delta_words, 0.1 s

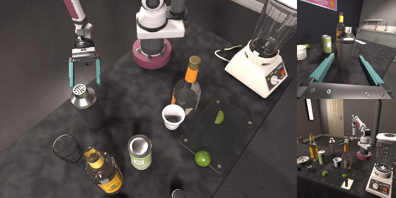R -224 600 445, 14 14 -98, -99 0 -14, 80. Camera 723, -1 85 53, 100 1 0

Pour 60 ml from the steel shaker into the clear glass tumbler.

R right 5 down 2 near 26
